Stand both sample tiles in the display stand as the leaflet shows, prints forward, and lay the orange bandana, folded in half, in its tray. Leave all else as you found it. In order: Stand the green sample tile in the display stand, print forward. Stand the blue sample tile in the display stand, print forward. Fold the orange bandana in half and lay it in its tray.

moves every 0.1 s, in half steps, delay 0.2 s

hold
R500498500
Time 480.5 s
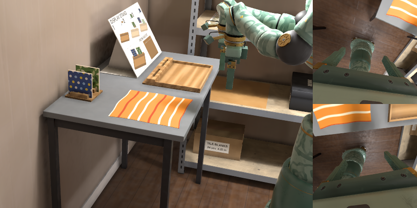C524 R576647682499600501516499599110e643594652 L572635604501600500516499599110e598582536

L500498500
Re502508502 Le498506500
hold
Re501514504 Le496512499
Re501518504 Le494514499
Re501522506 Le492516498
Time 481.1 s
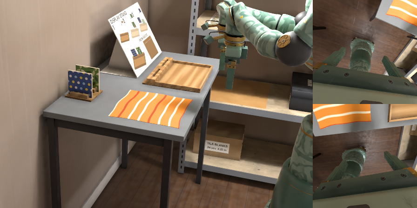C524 R576647682499600501516499599110e643595652 L572635604501600500516499599110e598583536

Re500522508 Le492516498
Re500524508 Le492518498
Re500526510 L502498500e490520500
R500498500e501530515 Le488520500
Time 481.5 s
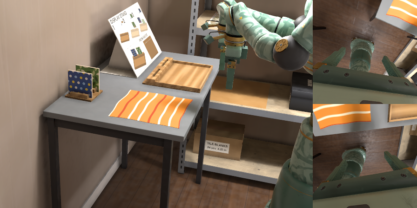C524 R576647682499600501516499599110e643599653 L572635604501600500516499599110e596586536

Re501532516 Le488522500
Re500532518 Le485522501
Re500534522 Le482522500
Re499536528 Le480520500
